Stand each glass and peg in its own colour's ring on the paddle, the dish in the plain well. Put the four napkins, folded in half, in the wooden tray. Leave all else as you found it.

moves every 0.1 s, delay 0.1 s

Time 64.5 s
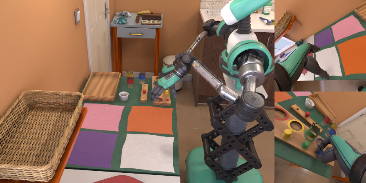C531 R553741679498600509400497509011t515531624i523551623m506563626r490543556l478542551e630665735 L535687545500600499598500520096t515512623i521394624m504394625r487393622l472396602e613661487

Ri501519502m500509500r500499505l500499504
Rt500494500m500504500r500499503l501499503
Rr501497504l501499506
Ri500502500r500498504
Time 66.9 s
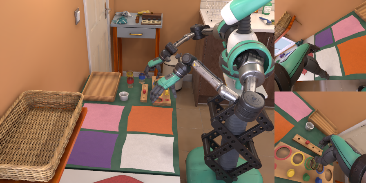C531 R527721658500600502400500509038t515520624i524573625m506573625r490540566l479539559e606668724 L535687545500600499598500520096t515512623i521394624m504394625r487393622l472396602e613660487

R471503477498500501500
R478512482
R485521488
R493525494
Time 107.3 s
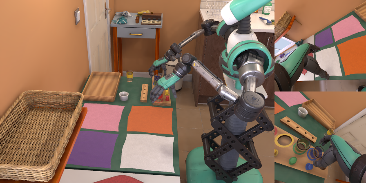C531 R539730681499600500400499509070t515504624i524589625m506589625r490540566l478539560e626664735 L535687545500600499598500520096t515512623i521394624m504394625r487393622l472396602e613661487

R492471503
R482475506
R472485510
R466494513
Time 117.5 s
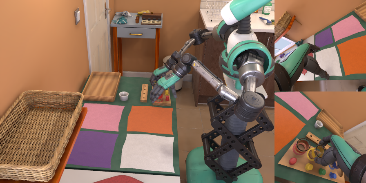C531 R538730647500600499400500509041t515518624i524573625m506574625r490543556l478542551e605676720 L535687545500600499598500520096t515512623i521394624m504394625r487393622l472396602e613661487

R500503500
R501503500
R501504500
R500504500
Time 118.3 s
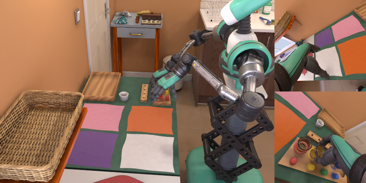C531 R538734647500600499400501509041t515518624i524573625m506574625r490543556l478542551e605677719 L535687545500600499598500520096t515512623i521394624m504394625r487393622l472396602e613661487

R501502500
R501502500t501518497i499490498
R500499500
R500499500
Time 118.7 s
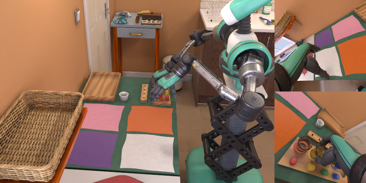C531 R537734647500600499400500509041t515518624i524573625m506574625r490543556l478542551e605677719 L535687545500600499598500520096t515512623i521394624m504394625r487393622l472396602e613661487

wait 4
R500500500t500511498i499494499m500495499
Rt500502500i500499500m500499500
Rt500499500i500501500m500501500
Rt500499500i500502500m500502500
Rt500498500i500502500m500502500
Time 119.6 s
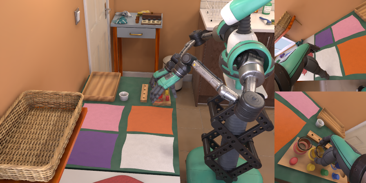C531 R537734647500600499400500509044t515516624i525574625m506575625r490543556l478542551e605677719 L535687545500600499598500520096t515512623i521394624m504394625r487393622l472396602e613661487

Rt500498500i500502500m500502500
Rt500493500i500508500m500507500r500499502l500499502
Rt500492500i500510500m500510500r500499504
Ri499508500r501497505l501498506
Rt500497500i499504500r500499506l501499503
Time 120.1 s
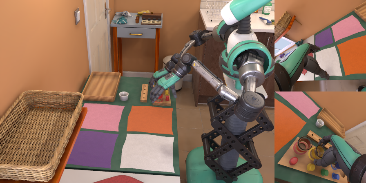C531 R537734647500600499400500509060t515509624i524584625m506584626r490541559l478541553e605677719 L535687545500600499598500520096t515512623i521394624m504394625r487393622l472396602e613661487

Rr500500504l501498504
Rr500501503l501499503
Rr500500502
Rr500500502
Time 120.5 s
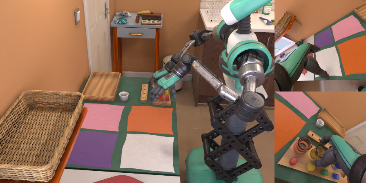C531 R537734647500600499400500509065t514507624i524586626m506587625r490541564l479539558e605677719 L535687545500600499598500520096t515512623i521394624m504394625r487393622l472396602e613661487

Rl500500501
Rm501500500r500500501
hold
Rt501496500i500505500m500505500
R501497500t501492500i500509500m500509500
R501495500
R500492500t500495500
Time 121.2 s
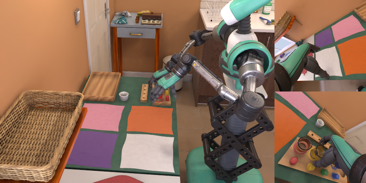C531 R538734647500600499400500509076t515502624i524593626m506593626r490540566l479539559e605677719 L535687545500600499598500520096t515512623i521394624m504394625r487393622l472396602e613661487

R500490500
R500488500
R500486500
R500484500
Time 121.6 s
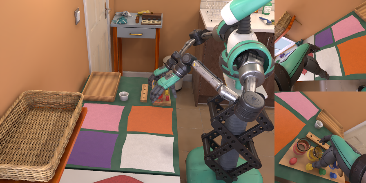C531 R538729647500600499400500509082t515498624i524595626m506595625r490540566l479539559e605676720 L535687545500600499598500520096t515512623i521394624m504394625r487393622l472396602e613661487

R499483500500498500500
R496482499500494500500
R492483497500490500500
R487487496500487500500
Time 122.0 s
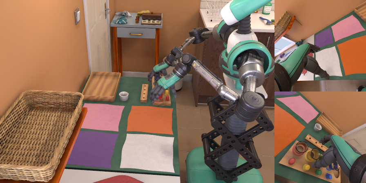C531 R536722646500600499400500504082t515498624i524595626m506595625r490540566l479539559e605674720 L535687545500600500598500520096t515512623i521394624m504394625r487393622l472396602e613661487

R483492496500485500500
R482495495500485501500
R482498494500485501500
R481499494500485500500
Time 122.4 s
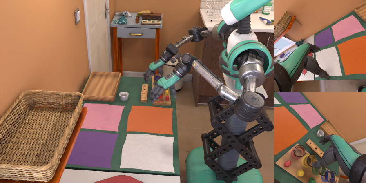C531 R530719644500600500401500483082t515498624i524595626m506595625r490540566l479539559e603671720 L535687545500600499598500520096t515512623i521394624m504394625r487393622l472396602e613661487

R481499495500485500500e491494495
R481500495500485500500e491494495
R481500495500485501500e491496494
R481501495499485501500
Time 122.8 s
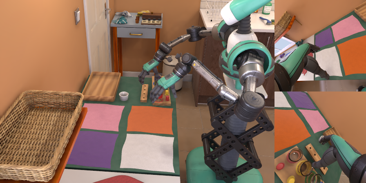C531 R522720642501600500408501462082t515498624i524595626m506595625r490540566l479539559e599669718 L535687545500600499598500520096t515512623i521394624m504394625r487393622l472396602e613661487

R481502495499485501500
R482504495500485500500
R482506495500485500500
R482507496500485500500
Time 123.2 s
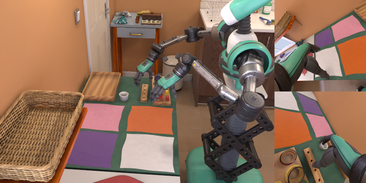C531 R514721640500600500418500442082t515498624i524595626m506595625r490540566l479539559e595669714 L535687545500600499598500520096t515512623i521394624m504394625r487393622l472396602e613661487

R483508497500486501500
R485508497500486501500
R487509497500487501500
R488508497500489500500
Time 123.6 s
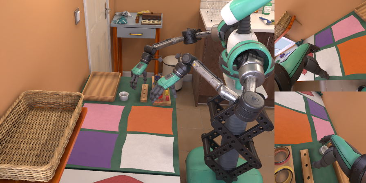C531 R507724638500600500432500427082t515498624i524595626m506595625r490540566l479539559e590670708 L535687545500600499598500520096t515512623i521394624m504394625r487393622l472396602e613661487

R489507498500490500500
R490505499500491500500
R492505499500493501500
R495503499500495501500
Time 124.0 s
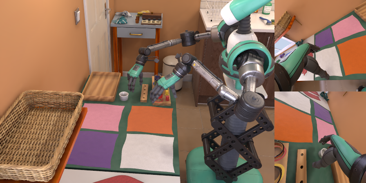C531 R502727638500600500443500418082t515498624i524595626m506595625r490540566l479539559e586671701 L535687545500600499598500520096t515512623i521394624m504394625r487393622l472396602e613661487

R497502499500497500500
hold
hold
hold
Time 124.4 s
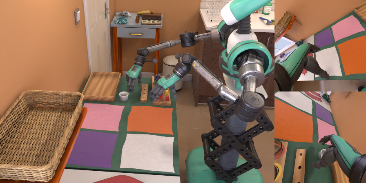C531 R501728637500600500446500416082t515498624i524595626m506595625r490540566l479539559e585672699 L535687545500600499598500520096t515512623i521394624m504394625r487393622l472396602e613661487

B502500500
R500500500 B508500500
B517500500
B525500500
B530500500
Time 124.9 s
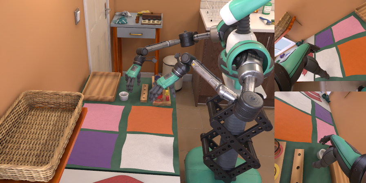C531 R499728637500600500446500416082t515498624i524595626m506595625r490540566l479539559e582672699 L533687545500600500598500520096t515512623i521394624m504394625r487393622l472396602e610661487

B530500499
B527500499
B520500500
B510500500
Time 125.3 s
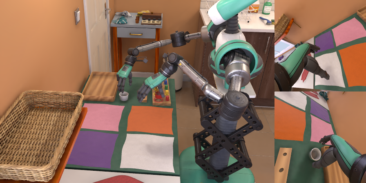C531 R485729639501600500446500416082t515498624i524595626m506595625r490540566l479539559e570672700 L519688547501600499598499519096t515512623i521394624m504394625r487393622l472396602e598661489

hold
hold
hold
hold
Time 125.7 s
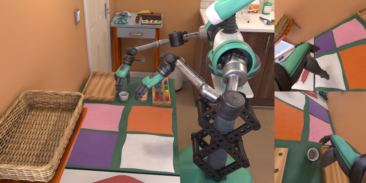C531 R483728639500600500446500416082t515498624i524595626m506595625r490540566l479539559e567672701 L518687547500600500598500519096t515512623i521394624m504394625r487393622l472396602e595661489

hold
hold
hold
hold
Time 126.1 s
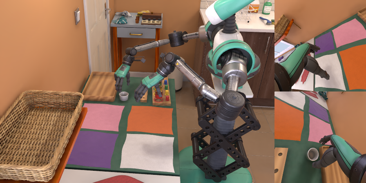C531 R483729639500600500446500416082t515498624i524595626m506595625r490540566l479539559e567672701 L517687547501600499598500519096t515512623i521394624m504394625r487393622l472396602e595661489

hold
hold
hold
hold
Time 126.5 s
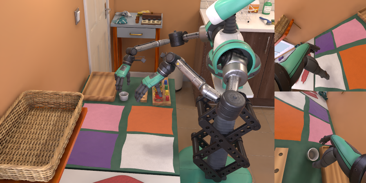C531 R483728639500600500446500416082t515498624i524595626m506595625r490540566l479539559e567672701 L517687547500600500598500519096t515512623i521394624m504394625r487393622l472396602e595661489

hold
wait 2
R500503500t500501500
R500507500t500506501i500498500m500497500
R500512500t500502500i500499500m500498500
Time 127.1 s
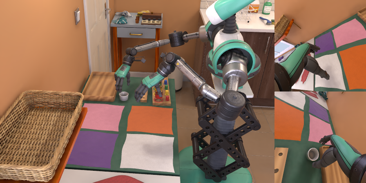C531 R483729639500600500446500416081t515499624i524595626m506595625r490540566l479539559e567672700 L517687547500600499598500519096t515512623i521394624m504394625r487393622l472396602e595661489

R500516500t500505501i500498501m500497500
R501518500t500499500i500499500m500500499
R501517500i500500499m500501500
R500517500i500500499m500501500
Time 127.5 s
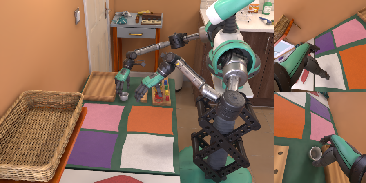C531 R483736639500600500446500416075t515502625i523592626m506593625r490540566l479539559e568675699 L517687547500600499598500519096t515512623i521394624m504394625r487393622l472396602e595661489

R500517499500499500500i500501500
R500513500
R500509500
R500505500
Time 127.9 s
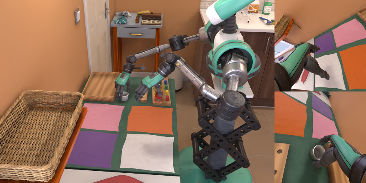C531 R483742639500600500447500415078t515501625i524594625m506594625r490540566l479539559e568678696 L517687547500600499598500519096t515512623i521394624m504394625r487393622l472396602e595661489

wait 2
Ri500498500m500497500
Rt500502499i500496500m500495500
Ri500496500m500495500
Rt500503500i500496500m500495500
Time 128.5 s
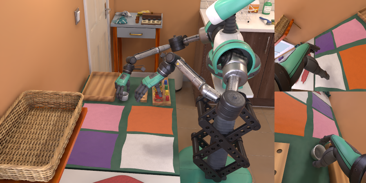C531 R483743639500600500447500415075t515501625i524592626m506591625r490540566l479539559e568678696 L517687547500600500598500519096t515512623i521394624m504394625r487393622l472396602e595661489

Rt500505500i500496500m500495500
Rt500506500i500496500m500495500
Ri500496500m500495500
Rt500505500i500496500m500495500
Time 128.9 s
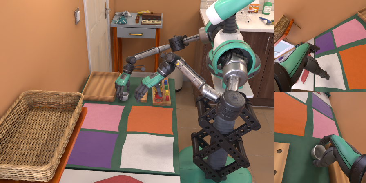C531 R483743639500600500447500415064t515507624i523586626m506585625r490540566l479539559e568678696 L517687547500600499598500519096t515512623i521394624m504394625r487393622l472396602e595661489

Rt500505500i500495500m500495500
Rt500505500i500495500m500495500
Rt500499500i500495500m500499500
Rt500499500i500495500
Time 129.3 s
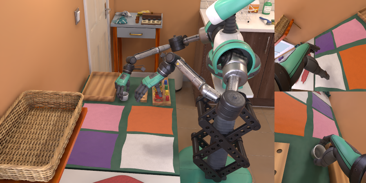C531 R483743639500600500447500415055t515511624i523581626m506580625r490540566l479539559e568678696 L517687547500600499598500519096t515512623i521394624m504394625r487393622l472396602e595661489

Ri500495500
Rt500501500i500499500
Rt500509500i500498500m500496500
Rt501516499i500495499m500493499r500500497l501501498
Rt501520498i499492499m500492498
Rt501518498m500492498r500500497l501500497
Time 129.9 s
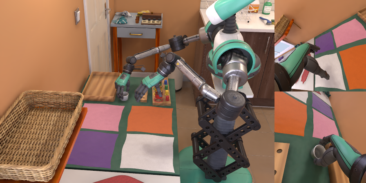C531 R483743639500600500447500415051t515512625i524577626m506579626r490541564l479539558e568678696 L517687547500600499598500519096t515512623i521394624m504394625r487393622l472396602e595661489

Rt501518498i499490499m500490498r500500497l500500498
Rl500500498
Rr500500497l500500498
Rt501519497r500500497l501501498
R500496500
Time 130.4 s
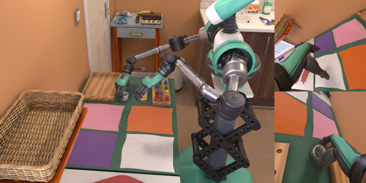C531 R483743639500600500447500415051t515512625i524576626m506578625r490540561l479540555e568678696 L517687547500600500598500519096t515512623i521394624m504394625r487393622l472396602e595661489

R500493500i499491498r500501497l500501498
R500489500
R501487500
R501484500r499501499l500501499
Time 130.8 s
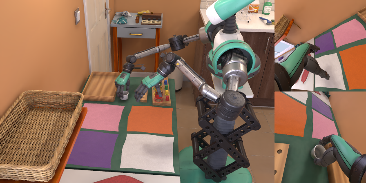C531 R483741639500600500447500415050t515512624i524577625m506579626r490541557l479541552e568677697 L517687547500600500598500519096t515512623i521394624m504394625r487393622l472396602e595661489

R501482501
R502481505500502500500
R505481510500503500500r500501499l500500499e505490517
R508485517500507500500
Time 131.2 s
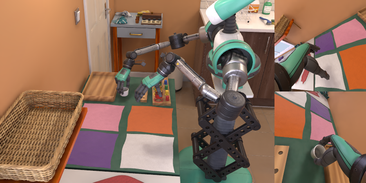C531 R484734640500600500446500416050t515512624i524577625m506579626r490542557l478542552e568675700 L517687547501600500598500519096t515512623i521394624m504394625r487393622l472396602e595661489

R511489523500511500500
R513495527500514500500
R514498529500515500500
R514499530500515499500
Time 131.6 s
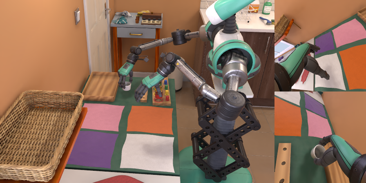C531 R488729649500600500434500425050t515512624i524577625m507579626r490543556l478542551e574672711 L517687547501600500598500519096t515512623i521394624m504394625r487393622l472396602e595661489

R515499530500515499500
R514499530500515500500
R514499530500515500500
R515499530500515500500
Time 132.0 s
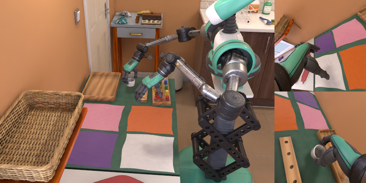C531 R494729661500600500419500441050t515512624i524577625m507579626r490543556l478542551e583671721 L517687547501600500598500519096t515512623i521394624m504394625r487393622l472396602e595661489

R515499530500515500500e522491518
R514500530500515500500
R514500530500515499500
R515500529500515499500
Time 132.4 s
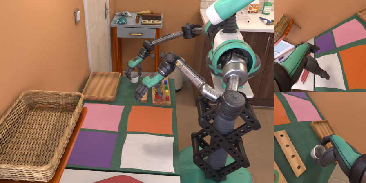C531 R500729674499600500408499460050t515512624i524577625m507579626r490543556l478542551e593668729 L517687547500600500598500519096t515512623i521394624m504394625r487393622l472396602e595660489

R514498529500515500500
R514499530500515500500
R514499530500515500500
R516500529500516500500
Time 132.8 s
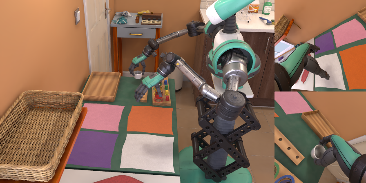C531 R505728686500600500402500481050t515512624i524577625m507579626r490543556l478542551e602665734 L517687547501600500598500519096t515512623i521394624m504394625r487393622l472396602e595661489

R518500528500515500500
R522500524500514499500
R526500518500512499500
R530501510500507500500
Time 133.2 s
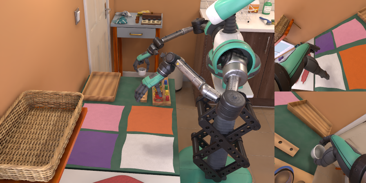C531 R513728698500600500400500503050t515512624i524577625m507579626r490543556l478542551e611661738 L517687547501600500598500519096t515512623i521394624m504394625r487393622l472396602e595661489

R532501504
R533501499
R533501497
R531501497
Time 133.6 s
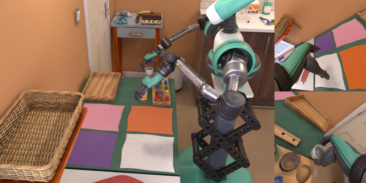C531 R526729700499600500400499509050t515512624i524577625m507579626r490543556l478542551e621655740 L517687547501600500598500519096t515512623i521394624m504394625r487393622l472396602e595661489

R529502497500500499500
R526503497
R524504497
R519506498
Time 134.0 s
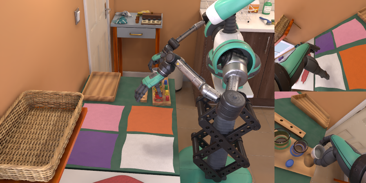C531 R538730699500600500400500509050t515512624i524577625m507579626r490543556l478542551e629649741 L517687547500600500598500519096t515512623i521394624m504394625r487393622l472396602e595661489

R515509498
R509511499
R504512499
R501511500
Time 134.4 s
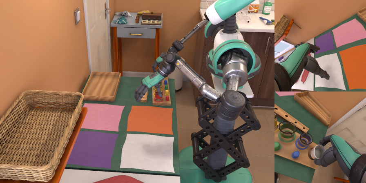C531 R545733699500600500400500509050t515512624i524577625m507579626r490543556l478542551e632647741 L517687547500600500598500519096t515512623i521394624m504394625r487393622l472396602e595661489

R500508500
R499504501
R500501500
hold
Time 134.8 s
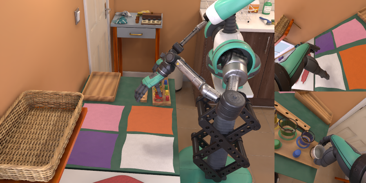C531 R545737699500600500400500509050t515512624i524577625m507579626r490543556l478542551e631648741 L517687547500600499598500519096t515512623i521394624m504394625r487393622l472396602e595661489

hold
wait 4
R499500500
R499501500
R498502499
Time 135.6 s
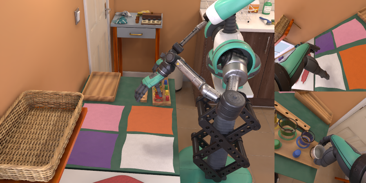C531 R545737699500600500400500509050t515512624i524577625m507579626r490543556l478542551e631649741 L517687547500600499598500519096t515512623i521394624m504394625r487393622l472396602e595661489

R499503499
R500504500
R500504500
R500504500
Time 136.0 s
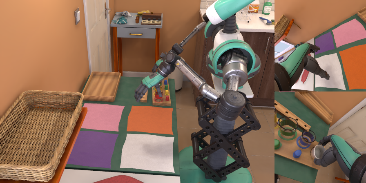C531 R544739698500600499400500509050t515512624i524577625m507579626r490543556l478542551e630650741 L517687547500600499598500519096t515512623i521394624m504394625r487393622l472396602e595661489

R500504500
R500504500
R500504500
R500504500
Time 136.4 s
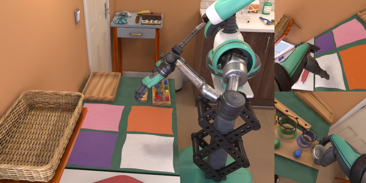C531 R544740698500600500400500509050t515512624i524577625m507579626r490543556l478542551e629651741 L517687547500600499598500519096t515512623i521394624m504394625r487393622l472396602e595661489

R500503500
R501502500
R501502500
R500500500
hold
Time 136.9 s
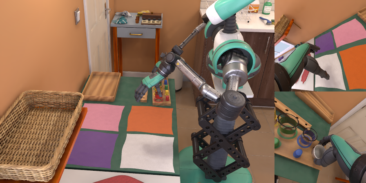C531 R544741698500600500400500509050t515512624i524577625m507579625r490543556l478542551e629651741 L517687547500600500598500519096t515512623i521394624m504394625r487393622l472396602e595660489

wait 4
Rt501517498i499491499
Rt500508500i499496500m500495499
Rt500499500i500501500m500500501
Rm500501500
R501500500t500499500i500502500m500502500
Rt500498500i500502500m500502499
Rt500497500i500503500m500503500
Rt500492500i500510500m500509500r500498503l500499501
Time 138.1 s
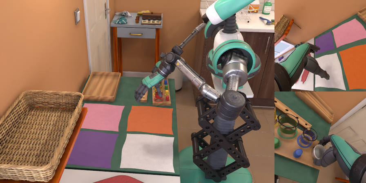C531 R544741698500600500400500509056t515509624i524580625m507581625r490543556l478542551e629651741 L517687547500600499598500519096t515512623i521394624m504394625r487393622l472396602e595661489

Ri500511500m500510500r500498506l501498505
Rr500499505l501499504
Rr500500503l501499503
Rr500500502l500500502
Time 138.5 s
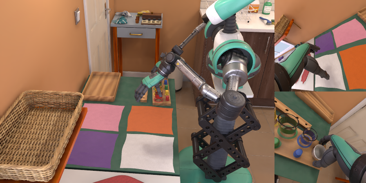C531 R544741698500600500400500509074t515502624i524591625m507591625r490541561l479540555e629651741 L517687547500600499598500519096t515512623i521394624m504394625r487393622l472396602e595661489

Rr500500502
Rr500500502l500500502
Rr500500502
Rr500500502l500500502
Rr500500502
hold
R500496500l501500501
R500489500
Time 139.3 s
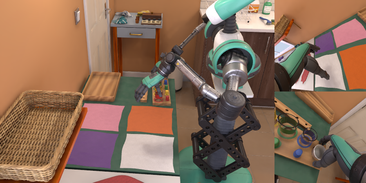C531 R544741698500600500400500509075t515502624i524591625m507592625r490541565l478540559e629651741 L517687547500600499598500519096t515512623i521394624m504394625r487393622l472396602e595661489

R500480500
R500472500
R499468499501500500500
R497468498
